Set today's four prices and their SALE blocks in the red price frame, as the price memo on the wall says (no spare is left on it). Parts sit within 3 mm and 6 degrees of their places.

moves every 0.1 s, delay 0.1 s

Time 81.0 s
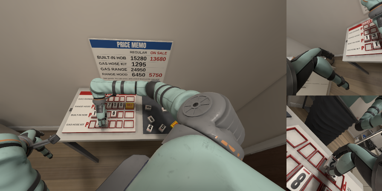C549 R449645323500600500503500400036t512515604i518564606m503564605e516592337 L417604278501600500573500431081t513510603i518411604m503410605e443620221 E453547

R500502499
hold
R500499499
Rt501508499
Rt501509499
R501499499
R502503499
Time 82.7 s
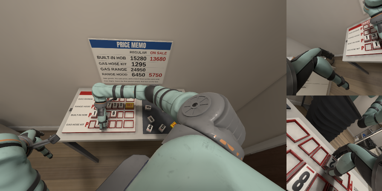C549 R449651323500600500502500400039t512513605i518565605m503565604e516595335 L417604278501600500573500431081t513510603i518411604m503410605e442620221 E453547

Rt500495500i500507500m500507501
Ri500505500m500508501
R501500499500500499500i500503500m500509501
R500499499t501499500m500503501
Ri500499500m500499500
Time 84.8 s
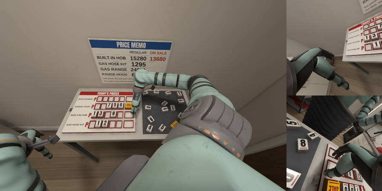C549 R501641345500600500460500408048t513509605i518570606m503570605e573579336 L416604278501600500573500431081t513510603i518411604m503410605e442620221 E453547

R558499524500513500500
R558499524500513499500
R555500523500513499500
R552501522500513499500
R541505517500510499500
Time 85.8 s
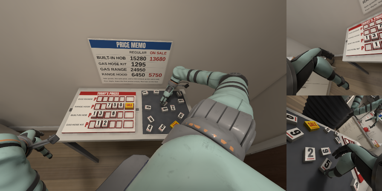C549 R544647364500600500430500428048t513509605i518570606m503570605e589571327 L416604278501600500573500431081t513510603i518411604m503410605e441620221 E453547

hold
R500499499
hold
hold
R500503498
R499507498
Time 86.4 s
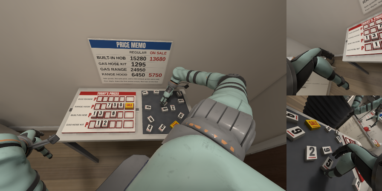C549 R544648365500600500430500428048t513509605i518570606m503570605e589572327 L416604278501600500573500431081t513510603i518411604m503410605e441620221 E453547

R499509498
R500508498t500502500i500498500m500498500
R500506498t500505500i500497500
R500503499t500502500i500498500m500498500
R500501499t500504500i500495500m500495500
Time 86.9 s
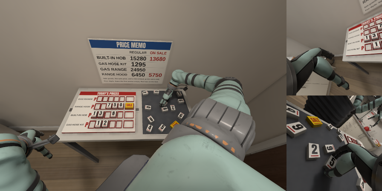C549 R544653364500600500430500428044t513511605i518568606m503568606e587575327 L416604278501600500573500431081t513510603i518411604m503410605e441620221 E453547

Rt500504500i500495500m500495500
Rm500495500
Rt500509499i500494499m500497499
Rt501517497i500490498m500495499
R500496499t501520495i499488497m500494498
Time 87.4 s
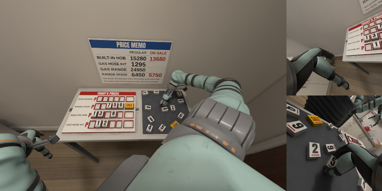C549 R544653364500600500430500428036t513515605i518563605m503564605e587576327 L416604278501600500573500431081t513510603i518411604m503410605e441620221 E453547

R500489499t501516497i499490498m500495499
R499482498500501500500t501514497m500494498
R494478498500504500500t501511498i500492499m500495499
R486477498500509500500t501509498i500493499m500496499
R472481496500517500500t500508499i500494500m500497500
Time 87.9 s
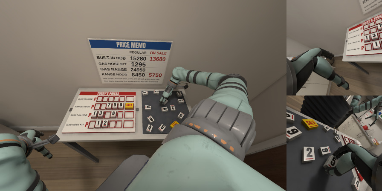C549 R541645364500600500425500433035t513515604i517563605m503563605e590569327 L416604278501600500573500431081t513510603i518411604m503410605e441620221 E453547

R460487495500525500500t500507499i500495499
R447492494500533500500
R439495494500539500500t500507499i500496499
R440497494500539501500t500506499m501498499
R443498494501536501500
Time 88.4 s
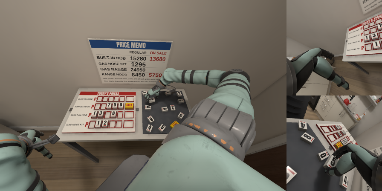C549 R513641362502600499401502489036t513514604i518563605m503563606e588566329 L416604278501600500573500431081t513510603i518411604m503410605e441620221 E453547

R446498494501533501500t500507499
R447497493500532502500t500508499i500495499m500497499e479525510
R448497493500531502500t501511498i500494499m500496499e478551500
R444498495501535501500e464567496
R438498495502540500500i500494499
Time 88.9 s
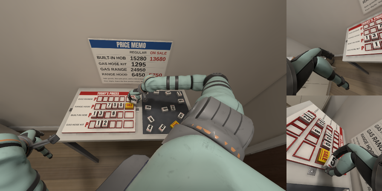C549 R483642359501600498413502549036t513515604i518563605m504563605e574583333 L416604278501600500573500431081t513510603i518411604m503410605e442620221 E453547

R433497495502543500500
R431497494502543500500
R434498494502541500500t501510499
R438499493502538500500
R450501493502531500500
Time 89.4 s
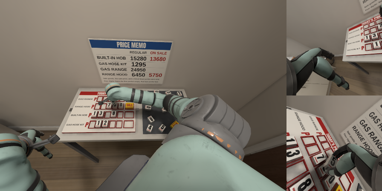C549 R449642357500600498473501596036t513515604i518563605m504563605e529608326 L417605278501600500573500431081t513510603i518411604m503410605e442620221 E453547

R464504493501523499500
R479505495501514499500t500509499
R489506497502507500500m500497500
R496505499i500495500
R499502499
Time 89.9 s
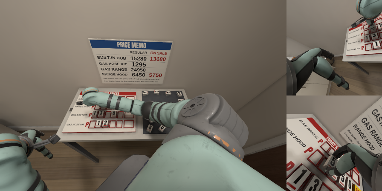C549 R438645355500600500497500600036t513515605i518563605m504563605e512609320 L417604278501600500573500431081t513510603i518411604m503410605e442620221 E453547

R500500499500500500500t501508499
Rt501506499i499496499m500497499
Rt501505499m500498499
Rt500504499i500497499
Rt500506499
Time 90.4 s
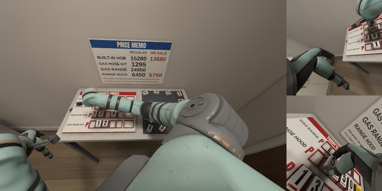C549 R437646355500600500497500600037t513514604i518563605m504563605e512609320 L417605278501600500573500431081t513510603i518411604m503410605e442620221 E453547

R501503500t500509499i500495499m500497499
R501507500t500513498i500493499m500496499
R501509500t501513498i499492499
R501510500
R501508499t501511498i500493499
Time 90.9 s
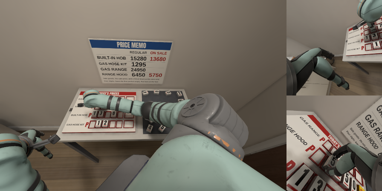C549 R438650356500600500497500600035t513515604i518563605m504563605e512609319 L417604278501600500573500431081t513510603i518411604m503410605e442620221 E453547

R501504499500501500500t501509499i500495499m500497499
R501502499t500503500i500498500m500499500
Rt499500500i500501500m500501500
R501500499t500499500i500501500m500502501
Rt500498500i500502500m500503501
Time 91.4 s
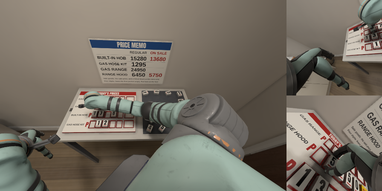C549 R437652356500600500498500600038t513513605i518564605m504564604e512610319 L417605278501600500573500431081t513510603i518411604m503410605e442620221 E453547

Rt500498500i500503500m500503501
Rt500496500i500506500m500506501
Ri500505500m500508501
Rm500509501
hold
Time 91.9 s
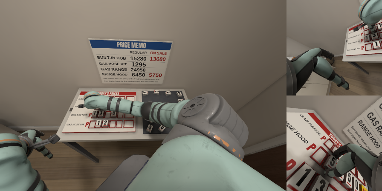C549 R438652356500600500498500600048t513509605i518569605m504570605e512610319 L417605278501600500573500431081t513510603i518411604m503410605e442620221 E453547

Rm500501500
Rm500498500
R500497499
R500491499e500497504
R501484499
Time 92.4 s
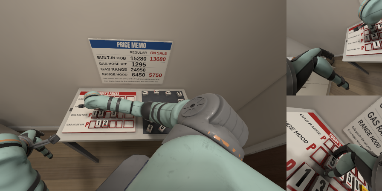C549 R438651356500600500498500600049t513508605i518570605m504570605e512609320 L417604278501600500573500431081t513510603i518411604m503410605e442620221 E453547

R507480499
R514479499t500502500i500498500m500498500
R526482498500501500500t499505500i500495500m500495500
R539487498500503500500m500495500
R551493499500504500500t500505500i500496500m500495500e541513495
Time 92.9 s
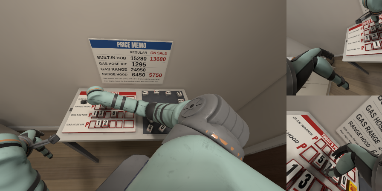C549 R449642356499600500500500600042t513512605i518566605m504566605e521613319 L417604278501600500573500431081t513510603i518411604m503410605e443620221 E453547

R560496499500504499500m500499500e550511494
R565498499500504499500t501511498i499493499m500496499
R565499498500504499500t500501500i500499500m500499500
R565500498500504499500e558499489
R565500498500504499500
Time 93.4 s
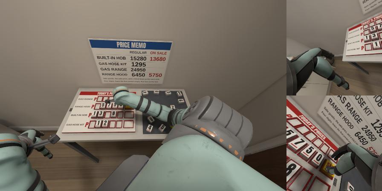C549 R483641355499600500507500600033t513517604i518562605m504563605e551616314 L417604278501600500573500431081t513510603i518411604m503410605e442620221 E453547

R563500498500504499500
R559502499500503499500
R548505499500503499500e547480490
R535508498
R521509499500502500500
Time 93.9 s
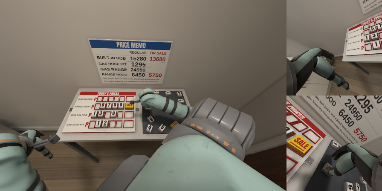C549 R510644355500600500512500599035t513515605i518563605m504563605e578608307 L416605279501600500573500431081t513510603i518411604m503410605e441620221 E453547

R511510499500501500500
R504507499
R501503499
R500500499
hold
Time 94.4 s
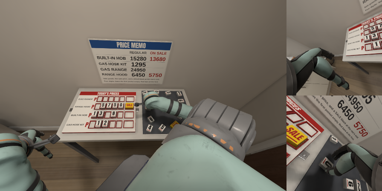C549 R513647355500600500513500599035t513515605i518563605m504563605e581607306 L416605279501600500573500431081t513510603i518411604m503410605e441620221 E453547

hold
R499503498
R499508498
R500509498
R500509499t500502500i500498500m500499500
R500506499t500504500i500497500m500498500
